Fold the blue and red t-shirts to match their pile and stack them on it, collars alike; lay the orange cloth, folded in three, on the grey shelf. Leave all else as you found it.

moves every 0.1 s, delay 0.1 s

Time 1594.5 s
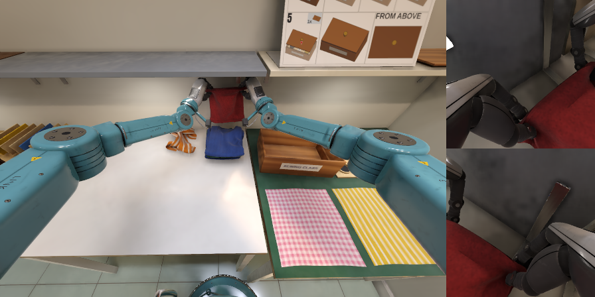C546 R521568403469538587487407535003t516535625i522553626m503553627e577557295 L485570403532538587487593465003t516467625i522449626m501449627e426555297 E500546

hold
R500500500 L500500500
hold
hold
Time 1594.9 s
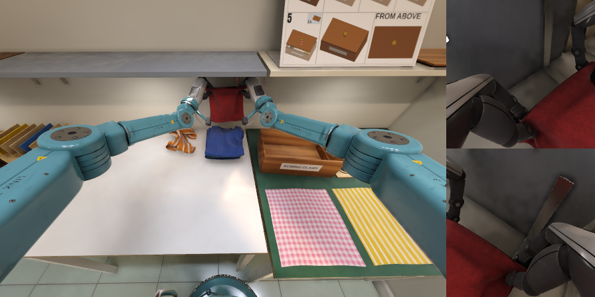C546 R521568404469538587487407535003t516535625i522553626m503553627e577557295 L485569404532538587487593465003t516467625i522449626m501449627e426555298 E500546

hold
hold
hold
hold
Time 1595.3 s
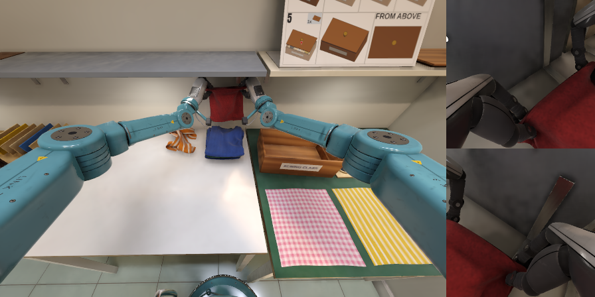C546 R521568404469538587487407535003t516535625i522553626m503553627e577557295 L485569404532538587487593465003t516467625i522449626m501449627e426555298 E500546

hold
hold
hold
hold
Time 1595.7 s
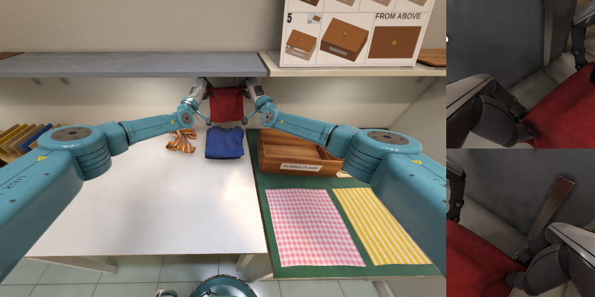C546 R521568404469538587487407535003t516535625i522553626m503553627e577557295 L485569404532538587487593465003t516467625i522449626m501449627e426555298 E500546

hold
hold
hold
hold
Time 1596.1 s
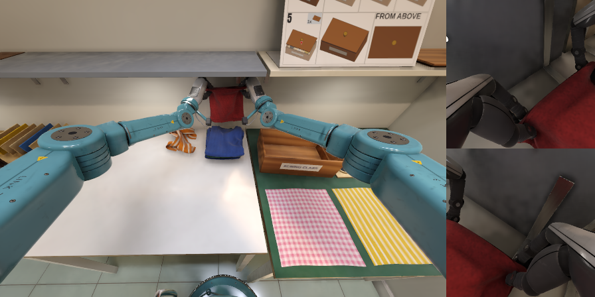C546 R521568404469538587487407535003t516535625i522553626m503553627e577557295 L485569404532538587487593465003t516467625i522449626m501449627e426555298 E500546

hold
hold
hold
hold
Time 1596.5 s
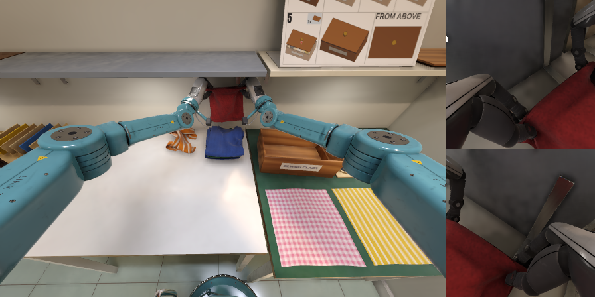C546 R521568404469538587487407535003t516535625i522553626m503553627e577557295 L485569404532538587487593465003t516467625i522449626m501449627e426555298 E500546

Le500506499
L500500500e500513497
Le500517495
Le501518495
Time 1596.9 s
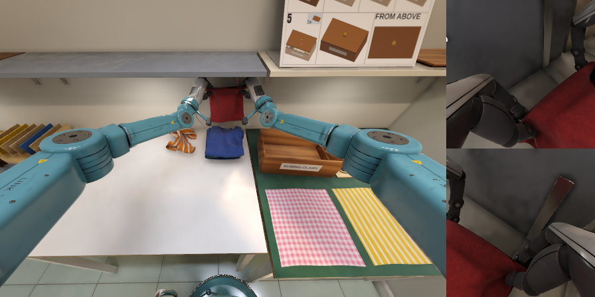C546 R521568404469538587487407535003t516535625i522553626m503553627e577557295 L485570404532538587487593464003t516467625i522449626m501449627e426560296 E500546

Le502518495
Le503518495
Le505517495
R501499500 L500499500e506516495
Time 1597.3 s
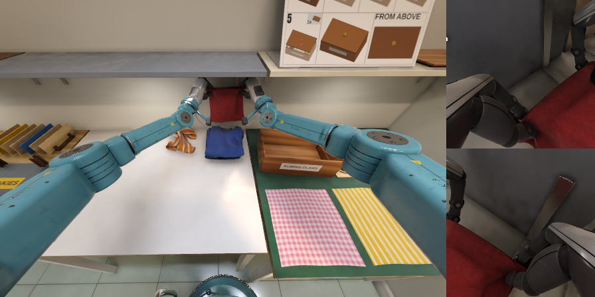C546 R521568404469538587487407535003t516535625i522553626m503553627e577557295 L485570404532538587487593464003t516467625i522449626m501449627e428567294 E500546

Le507516495
Le508515494
Le509513494
R500500496 L500500496e508516492
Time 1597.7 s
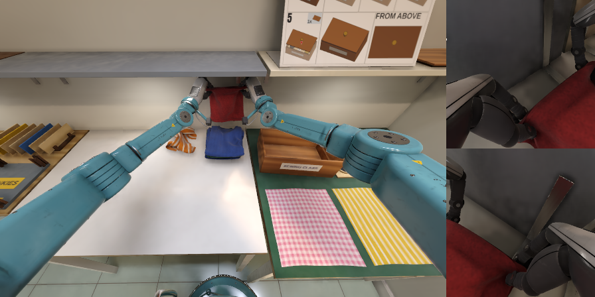C546 R521568404469538587487407535003t516535625i522553626m503553627e577557295 L485569404532538587487593464003t516467625i522449626m501449627e431573292 E500546

R499500486 L499501486
R499500477 L498500477
R499499473 L497497472
R498499475 L496497474
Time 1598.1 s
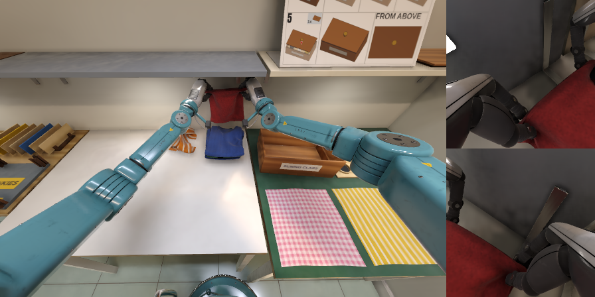C546 R520568397469538587487407535003t516535625i522553626m503553627e585558292 L485570398533538587487593464003t516467625i522449626m501449627e429584285 E500546

R496500480e514498495 L496500479m504513493
R497501493 L497501493
R499500509 L499501508
R500501519 L500498518501500500500e528503503
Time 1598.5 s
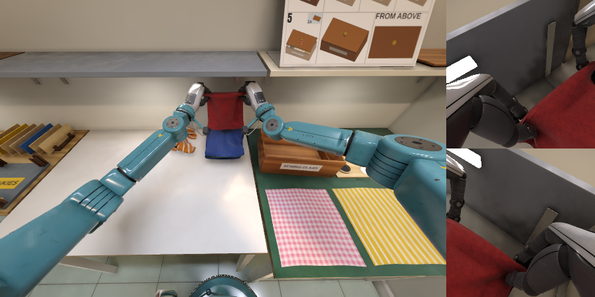C546 R519568392469538587487407535003t516535625i522553626m503553627e587557292 L484569392532538587487593465003t516467625i522449626m501450627e425585284 E500546

R499501520 L499497521e546507500
R499500520 L497503521499499500500e555504499
R500500520 L497506520e551494502
R500503520 L498507519500500500500e539484508
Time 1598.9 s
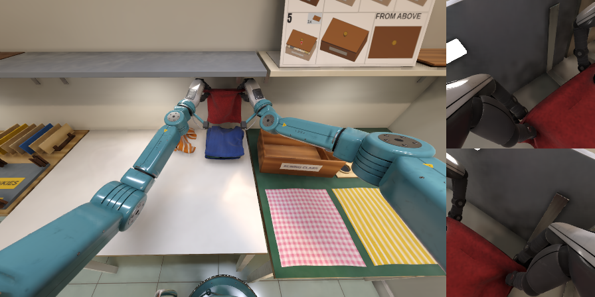C546 R519568401469538587487407535003t516535625i522553626m503553627e578557295 L483570401532538587487592464003t516467625i522449626m501450627e446585284 E500546

R499505520 L499504519e525477513
R499505520 L498504520500499500500
R499501519501500500500e465504503 L497505522
R500509513499501500500e469511500 L500511514
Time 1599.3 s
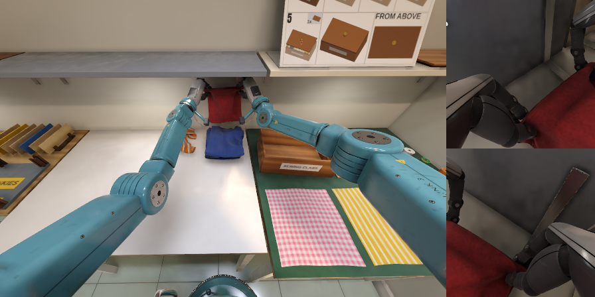C546 R518570409468537587487407535003t516535625i522553626m503553627e565558297 L483572409532538587487593465003t516467625i522449626m501450627e453572291 E500546

R501532499497501499500 L502527498498500501500
R501544485496500499500 L499541485495500502500e494535483
R501541474495500498500 L497541475494499502500e487554471
R501534468494500498500 L500535467494500502500e479553467
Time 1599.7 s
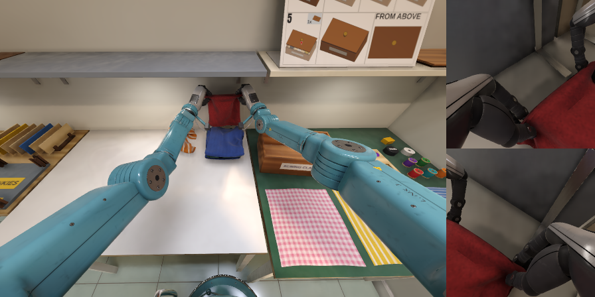C546 R518583407469542585486409539003t516535625i522553626m503553627e567567293 L482585407531542585485591461003t516467625i522449626m501450627e450581286 E500546

R501529464494500498500 L502529463495500502500e472544467
R501527463494500498500 L501527463494500502500
R501525465494500497500 L500525466493501502500
R501522468494500497500e524507488 L500521469494501502500
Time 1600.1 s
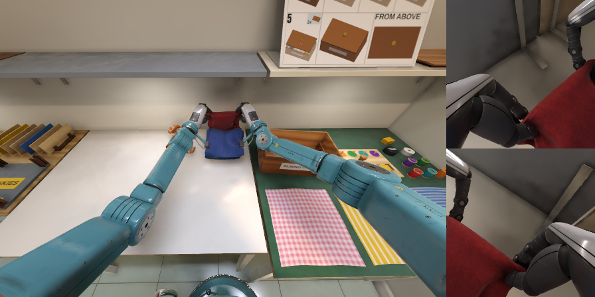C546 R518597392471551581483414548003t516535625i522553626m503553627e581576286 L483598392529551581483586452003t516467625i522448626m501450626e437597274 E500546

R500518471494499498500 L499519472495500502500
R500516474495499499500 L499516475495500502500
R500515476496500498500 L499513478496500502500e479505488
R500513478496500498500 L499511481496500501500e481503491
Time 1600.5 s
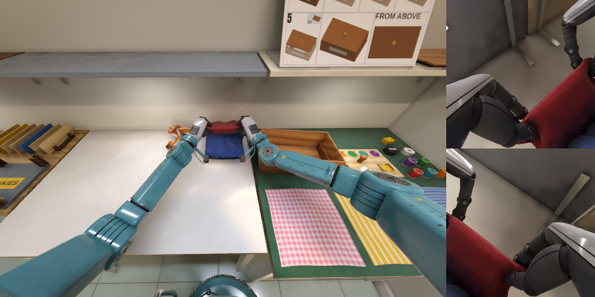C546 R518605380472557577481418554003t516535625i522553626m503553627e588578282 L483606380528558577480582446003t516467625i522449626m502450626e428601267 E500546

R500511482496500499500 L499510484497500501500e486503491
R500508487 L499507487498500501500e491503492
R501504493499500500500 L500504493e495502495
L499502498499500500500e498500499
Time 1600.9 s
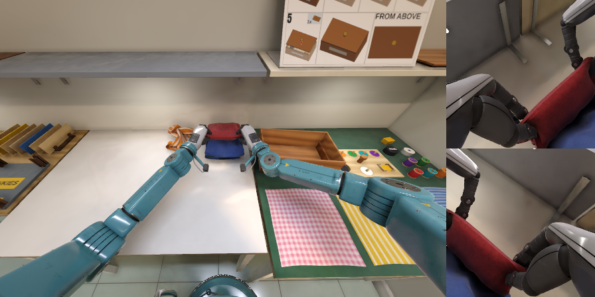C546 R518609373473561575480421558003t516535625i522553626m503552627e591578280 L483609373527561574479579443003t516467625i522449626m502450626e424603264 E500546

Le499500500
hold
L500499500
hold
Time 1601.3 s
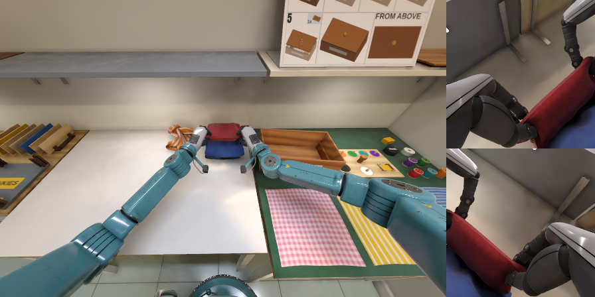C546 R518609372473561574479421558003t516535625i522553626m503552627e591578280 L483610373527562574479579442003t516467625i522449626m502450626e424603264 E500546

hold
R501502498499500499500 L500501499
R501504496498500499500 L500503497499500501500
R501506494498500499500 L501505495497500501500
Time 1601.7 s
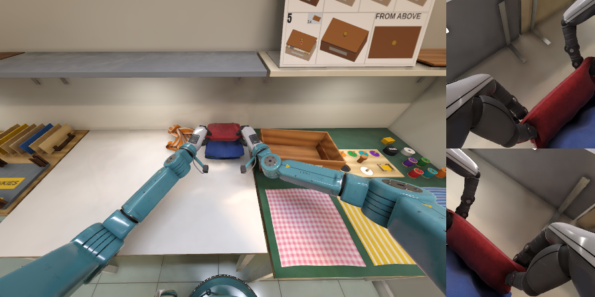C546 R518610372474562574479422558003t516535625i522553626m503552627e592578280 L483610373527562574479579442003t516467625i522449626m502450626e424603263 E500546

R501508493497500499500 L501507494496500501500
R501508493496500499500 L501508494496500501500
R501508493496500499500 L500508494496500501500
R501509494496500498500 L501508494496500502500
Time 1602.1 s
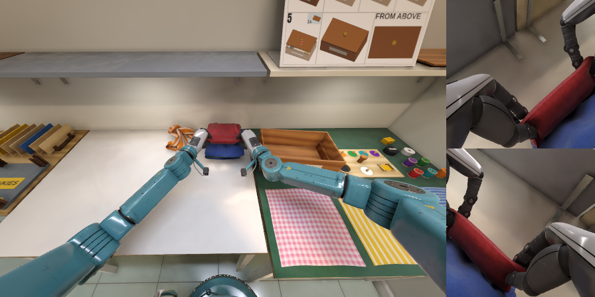C546 R519613369475566571478425562003t516535625i522553626m503552626e593578279 L483613370526566570478575438003t516467625i522449626m502451626e421602263 E500546

R501509494496500498500 L501508494496500502500
R501506496496500499500 L500507495497501501500
R500504497 L499505497497500501500
R500502498 L500503499
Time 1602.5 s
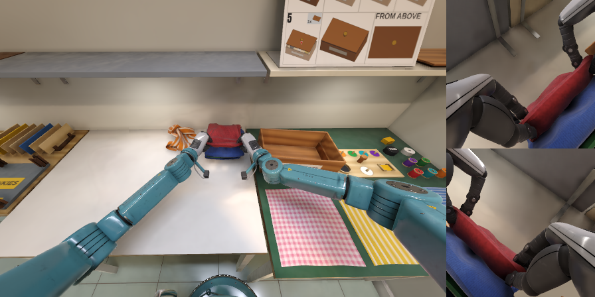C546 R519616367476570567477429566003t516535625i522552626m503552626e593578279 L483616368525570567476572434003t516467625i522449626m502451626e419601264 E500546

hold
hold
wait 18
R500501500t503533485i497476489m502488493 L500501499m503511493
R499501500t501523491i498486494m501495496 Lt501474490i498514494m503504496
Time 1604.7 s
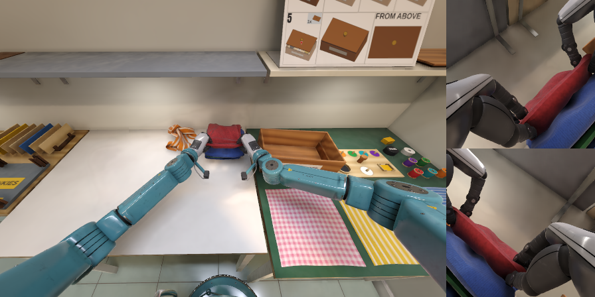C546 R519617366476570567477429566003t516535625i522553626m504552626e593578279 L484617368524571566476571434003t516467625i522449626m502450626e420601264 E500546

R499499501499500499500t500502498i499505499m500510499 L501500500t499495497i500493500m501489499
R499498502t498488500i500517500m498516500 L501499501499501500500t498510499i500481500m499481501
R499497501499499500500t499485500i499519500m499514499 L501498502t498514499i499481499m500484499
R499498501498499500500t499483500i499519498m500515500 L500498502499500500500t499516500i499481498m500482499
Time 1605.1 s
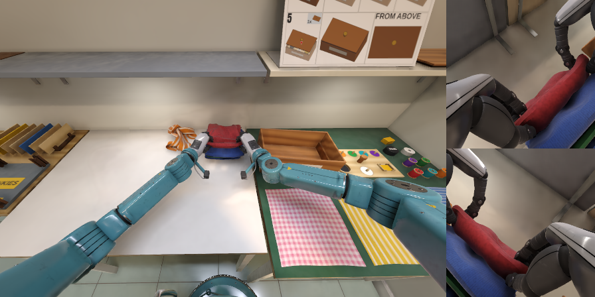C546 R519616367476571566476430567023t515527624i521566626m504566626e593577279 L484617368525571566475570433024t515473624i521434626m504434626e419601265 E500546

R499497501t500492500i500508499m500508500 L501498501499500501500t500508500i499491499m500492499
R499497500499500500500t500498500i500502499m500504500 L502497500499500501500t500501500i500498500m500496500
R499498499499500499500t500501500i500498500 L501497499499500500500
R499498498499500499500i500498500 L501498498499500500500
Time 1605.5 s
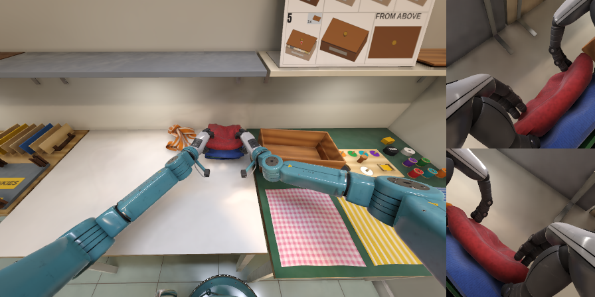C546 R518615367477573565475431568038t515520624i521574625m504573625e593576280 L484616368524573565475569432038t515480624i521426625m504427625e419600266 E500546

R499498497t500501500 L501498497499500501500
R499498496499500500500e502494502 L501498495
R500499494498500500500 L501499493498500500500
R500499492 L501499492
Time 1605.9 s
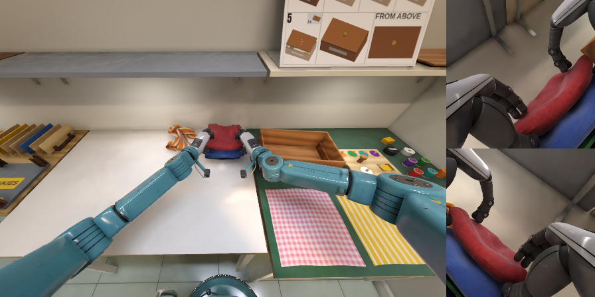C546 R518615365477574563475433570037t515521624i521572625m504573625e594574281 L485615366523574563474567431037t515479624i521427625m504427625e417599266 E500546

R500500490499500499500 L500499491
R500500489499500499500 L500499489499500501500
R500498488 L499499488
R500498487499500500500 L500498488499500500500
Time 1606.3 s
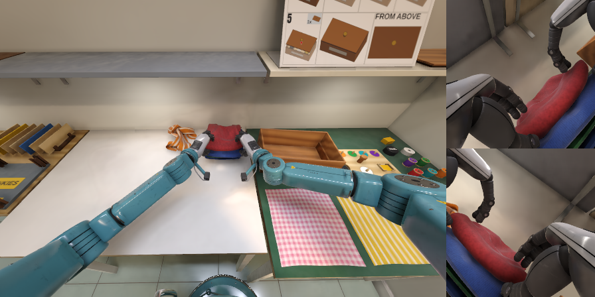C546 R518614360478575562474434570037t515521624i521572625m504573625e596574279 L485615361523575562474566430037t515479624i521427625m504427625e415600263 E500546

R500498487498500499500 L500497487499500500500
R500497486 L500496486498500500500
R501492483 L497493482
R503488479e512493495 L495488479e484498492
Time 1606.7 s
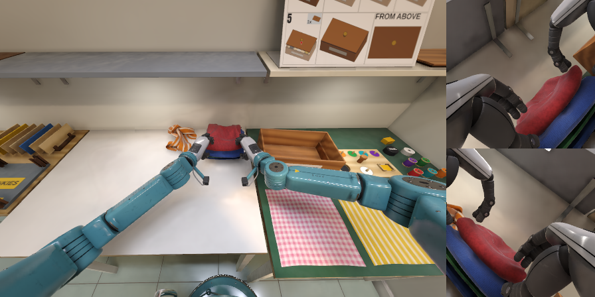C546 R518612354478576561474435572037t515521624i521572625m504573625e600573277 L484613355523576561474565428037t515479624i521427625m504427625e412601260 E500546

R504482475e514491495 L492483475
R503480475e514491494 L492481474
R502487483 L495487483
hold
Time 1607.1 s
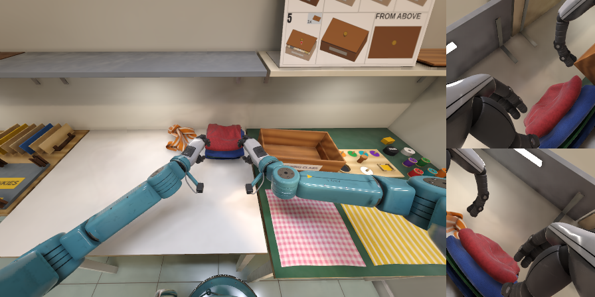C546 R519605344478576561474435571036t515521624i521572625m504573625e605570275 L481606346523576561474565429037t515479624i521427625m504427625e405599257 E500546

L500500500
hold
hold
hold
